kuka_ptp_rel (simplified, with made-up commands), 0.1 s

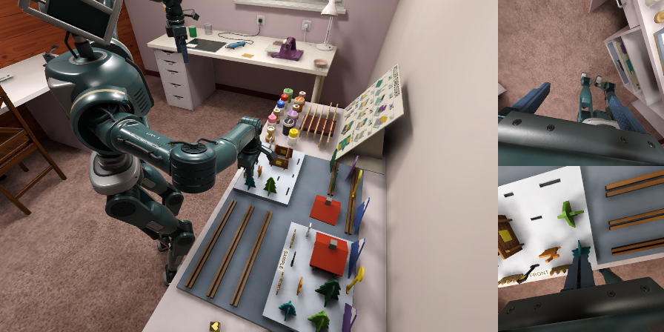R joints 105 63 -121 112 -90 72 92, 409 -303 956, 1 0 -100, -71 -71 0, 2. L joints -18 129 42 120 131 -86 49, 336 245 1201, 0 0 -100, 0 -100 0, 110. Torso joints 450. Base. Camera 162 -849 1601, 29 64 -71, 91 -40 0

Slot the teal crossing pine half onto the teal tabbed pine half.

R: PTP_REL {A1 0.59, A2 0.36, A3 0.42, A4 0.43, A5 0.33, A6 0.72, A7 -0.04}
R: GRIP(0.0)
L: PTP_REL {A1 0.29, A2 -0.29, A3 -0.05, A4 0.28, A5 -0.04, A6 -0.10, A7 0.09}
